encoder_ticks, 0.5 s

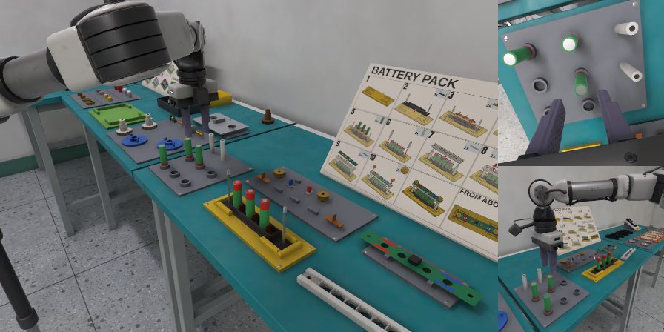R joints 44 106 -88 117 -75 85 -34, 653 116 108, 0 0 -100, 96 28 0, 38. Torso joints 586. Base. Camera 506 -689 409, 30 84 -45, 94 -34 -1
2550,3249,1044,3382,1191,3012,1663,38,586,0,0,2048

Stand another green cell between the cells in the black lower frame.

2549,3239,1029,3386,1176,3001,1664,39,586,0,0,2048
